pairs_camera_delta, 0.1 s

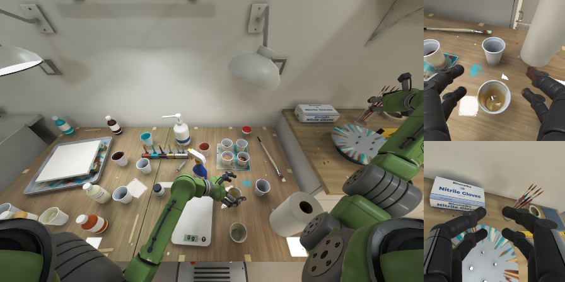R 700 -166 586, 36 -25 90, 88 -24 -42, 22, tips 18 -19 146, 18 19 146, -18 19 146, -18 -19 146. L 105 212 623, 79 22 57, 26 72 -64, 87, tips 18 52 146, 18 -51 147, -18 -51 147, -18 52 146. Base. Head 0 48. Camera 747, 0 -67 -74

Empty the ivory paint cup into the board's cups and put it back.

R: position x=+0 y=+0 z=+0 grip=-1 thumb thumb_x=+0 thumb_y=+0 thumb_z=+0 index index_x=+0 index_y=+0 index_z=+0 middle middle_x=+0 middle_y=+0 middle_z=+0 ring ring_x=+0 ring_y=+0 ring_z=+0 | L: position x=+0 y=+1 z=+0 rotation rx=+0.0 ry=+0.1 rz=+0.1 grip=+1 thumb thumb_x=+0 thumb_y=-1 thumb_z=+0 index index_x=+0 index_y=+0 index_z=+0 middle middle_x=+0 middle_y=+0 middle_z=+0 ring ring_x=+0 ring_y=+0 ring_z=+0 | base forward=+0 left=+0 turn_left=+0.0
